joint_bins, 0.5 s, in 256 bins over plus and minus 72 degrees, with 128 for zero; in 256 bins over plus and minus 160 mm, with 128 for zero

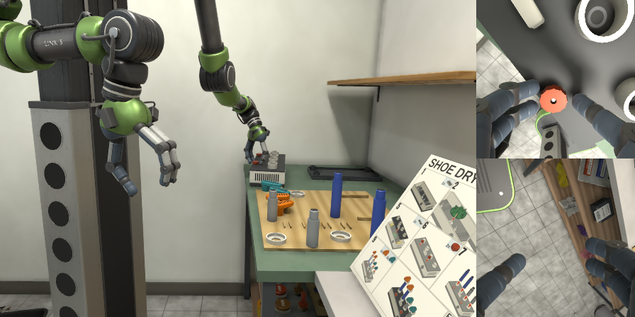R joints -1 -46 139 0 -111 1, 198 -218 239, 37 0 -93, 93 0 37, 60, tips 0 -39 145, 12 38 146, -12 38 146. L joints 91 18 59 35 -96 60, 136 664 95, 0 0 -100, 89 -45 0, 33, tips 0 25 146, 12 -25 146, -12 -25 147. Torso joints 839. Base. Camera 520 -685 396, -32 92 -21, 94 33 1

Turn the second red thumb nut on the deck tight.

128 128 128 128 128 128 121 128 128 128 128 128 128 128 128 128 129 127 129 130 131 132 67 128 128 128 128 128 128 128 128 128 128 128 128 128
